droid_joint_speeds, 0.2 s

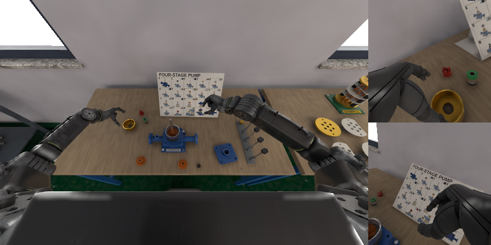R joints 33 51 -46 125 41 -53 61, 484 -96 1093, 5 50 -86, 98 14 15, 16, tips 13 20 104, 13 59 105, 5 37 62, -8 34 55, -18 33 50. L joints 28 53 -41 64 94 -35 -14, 558 392 908, 2 -37 -93, -100 1 -3, 81, tips 13 11 103, 20 -89 104, 6 -90 105, -9 -34 56, -18 -33 50. Torso joints 882. Base. Head 0 57. Camera 124 1 1538, 54 0 -84, 0 -100 0

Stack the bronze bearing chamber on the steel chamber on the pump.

[-0.08, 0.64, 0.33, 0.03, 0.43, 0.44, -0.16, 0.80, 0.000, 0.000, 0.000, 0.000, 0.000, 0.000, 0.000, 0.000, 0.000, 0.000, 0.000, 0.000, 0.000, 0.000, 0.000, 0.09, -0.19, 0.02, -0.38, 0.04, -0.09, -0.27, 0.00, 0.000, 0.000, 0.000, 0.000, 0.000, 0.000, 0.000, 0.000, 0.000, 0.000, 0.000, 0.000, 0.000, 0.000, 0.000, 0.000, 0.000, 0.000, 0.00, 0.00, 0.00]
